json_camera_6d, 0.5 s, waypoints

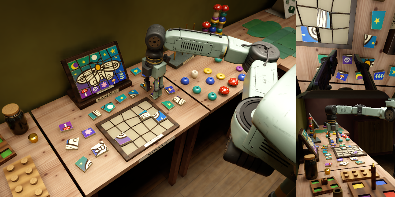R 18 -35 1019, -3 73 68, -69 -51 52, 47. Base. Camera 1418, 3 -73 -69
{"arm": {"position": [0.018, -0.035, 1.019], "rotation": [-0.726, 0.451, -0.519, -0.687, -0.511, 0.516], "gripper": 0.047}, "base": [0.000, 0.000, 0.000]}

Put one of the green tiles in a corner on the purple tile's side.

{"arm": {"position": [0.049, -0.102, 1.104], "rotation": [-0.615, 0.529, -0.585, -0.788, -0.441, 0.429], "gripper": 0.047}, "base": [0.000, 0.000, 0.000]}
